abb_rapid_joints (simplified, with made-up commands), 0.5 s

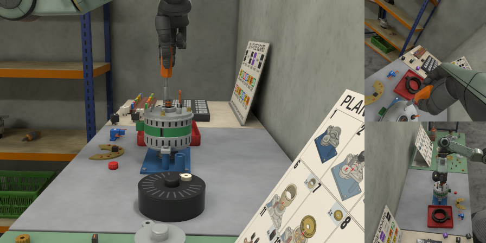R joints 26 29 83 39 -106 -75, 623 -129 256, 0 0 -100, 46 89 0, 23, tips 20 34 149, 31 77 150, 8 76 150, -13 49 80. Torso joints 817. Base. Camera 238 -950 323, 45 86 -25, 89 -46 2
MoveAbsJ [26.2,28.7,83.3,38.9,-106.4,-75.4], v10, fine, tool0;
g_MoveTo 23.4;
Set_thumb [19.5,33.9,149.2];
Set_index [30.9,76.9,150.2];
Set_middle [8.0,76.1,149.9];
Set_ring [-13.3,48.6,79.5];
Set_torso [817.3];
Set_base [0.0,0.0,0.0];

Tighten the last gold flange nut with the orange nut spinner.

MoveAbsJ [24.7,19.3,98.5,29.1,-93.3,-45.5], v150, fine, tool0;
g_MoveTo 5.5;
Set_thumb [21.5,53.1,143.7];
Set_index [29.9,68.5,147.9];
Set_middle [8.0,68.7,147.0];
Set_ring [-13.3,48.7,75.5];
Set_base [0.1,0.0,0.0];
